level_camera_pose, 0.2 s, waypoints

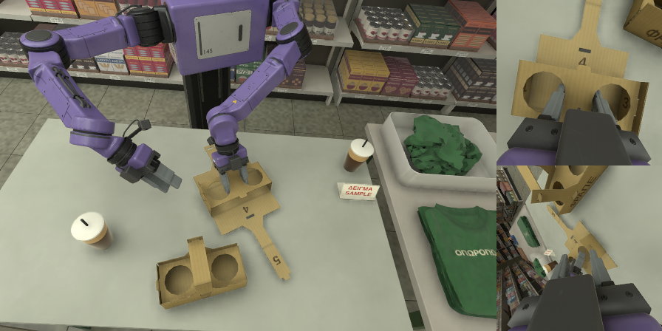R -158 592 359, 67 73 -14, -71 69 14, 40. L 10 717 441, 22 89 -40, -88 0 -48, 52. Base. Camera 767, 6 81 58, 100 -7 0
R461648340567573486429569514040 L503679360522589460412500452052 B500500500

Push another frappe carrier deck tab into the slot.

R463643341578562493445573540040 L503678364521586454410499457042
